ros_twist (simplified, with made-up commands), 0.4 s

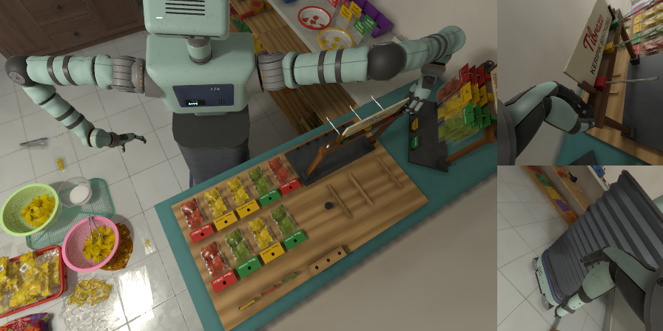R 63 -378 712, 1 0 -100, -50 87 -1, 81, tips 13 -10 103, 18 89 104, 3 90 105. L 168 687 1079, 0 0 -100, -97 25 0, 24, tips 15 -21 105, 17 -60 106, 3 -56 105. Base. Camera 655 73 1749, -40 7 -91, 8 100 4

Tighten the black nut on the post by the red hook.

right_twist: {linear: {x: 0.000, y: 0.000, z: 0.000}, angular: {x: 0.00, y: 0.00, z: 0.00}}
right_gripper: {position: 0.081}
right_thumb: {thumb_x: 0.000, thumb_y: 0.000, thumb_z: 0.000}
right_index: {index_x: 0.000, index_y: 0.000, index_z: 0.000}
right_middle: {middle_x: 0.000, middle_y: 0.000, middle_z: 0.000}
left_twist: {linear: {x: -0.002, y: -0.003, z: 0.002}, angular: {x: 0.00, y: 0.00, z: 1.99}}
left_gripper: {position: 0.033}
left_thumb: {thumb_x: 0.000, thumb_y: 0.010, thumb_z: 0.000}
left_index: {index_x: 0.000, index_y: -0.009, index_z: 0.000}
left_middle: {middle_x: 0.000, middle_y: -0.008, middle_z: 0.000}
cmd_vel: {linear: {x: 0.000, y: 0.000}, angular: {z: 0.000}}
